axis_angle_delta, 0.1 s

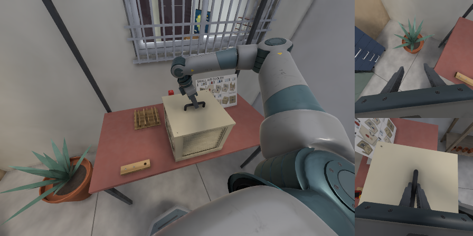R 557 -394 319, -10 -40 -91, -98 22 1, 16. L 460 484 373, 38 18 -91, 42 -91 0, 69. Base. Camera 124 -38 777, 61 -33 -72, -47 -88 0

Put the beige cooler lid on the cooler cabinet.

right position: 0.0 0.1 0.2; gripper: 0.0
left position: 0.0 0.0 0.0
base: 0.0 0.0 0.0
